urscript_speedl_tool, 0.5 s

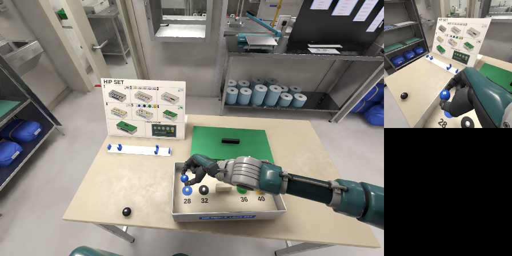R -23 527 248, -62 76 -20, -32 0 95, 13, tips 15 27 124, 16 64 125, 7 45 63, -10 43 56, -22 42 51. Base. Camera 692, 0 74 67, 100 0 0

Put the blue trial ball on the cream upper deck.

speedl(in_tool([-0.063, -0.007, 0.059, 0.07, -0.01, -0.07]), a=5)
rq_move(255)
set_thumb([0.000, 0.000, 0.000])
set_index([0.000, 0.000, 0.000])
set_middle([0.000, 0.000, 0.000])
set_ring([0.000, 0.000, 0.000])
set_little([0.000, 0.000, 0.000])
set_base([0.000, -0.001, 0.000])
